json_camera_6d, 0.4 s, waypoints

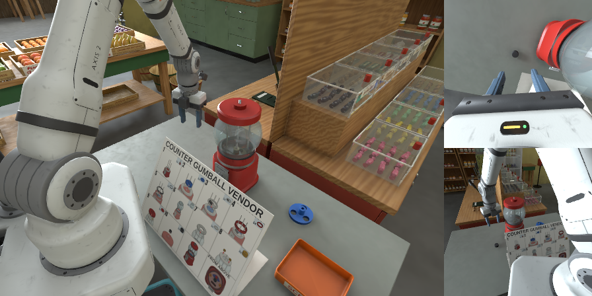R -115 -98 891, -2 77 63, 90 29 -32, 56. Base. Camera 722, 2 -78 -63
{"arm": {"position": [-0.115, -0.098, 0.891], "rotation": [0.433, -0.563, 0.704, 0.901, 0.290, -0.323], "gripper": 0.056}, "base": [0.000, 0.000, 0.000]}

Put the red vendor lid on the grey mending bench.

{"arm": {"position": [-0.086, -0.182, 0.811], "rotation": [0.515, -0.529, 0.674, 0.857, 0.343, -0.385], "gripper": 0.056}, "base": [0.000, 0.000, 0.000]}
